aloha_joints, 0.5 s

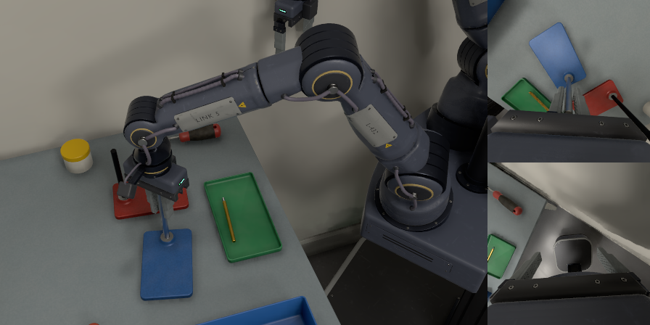R joints -39 35 -2 77 -15 81 41, 445 22 210, 0 0 -100, 0 -100 0, 110. L joints 20 25 -19 77 -9 68 62, 435 516 109, 0 0 -100, 99 11 0, 19. Torso joints 432. Camera -110 1005 975, 40 -57 -72, -82 -57 -1
[0.352, 0.440, -0.334, 1.338, -0.149, 1.179, 1.082, 0.17, -0.677, 0.612, -0.034, 1.344, -0.261, 1.408, 0.717, 1.00, 0.432]

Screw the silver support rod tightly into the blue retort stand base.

[0.207, 0.465, -0.558, 1.344, -0.029, 1.167, 2.082, 0.17, -0.677, 0.612, -0.034, 1.344, -0.261, 1.408, 0.717, 1.00, 0.432]
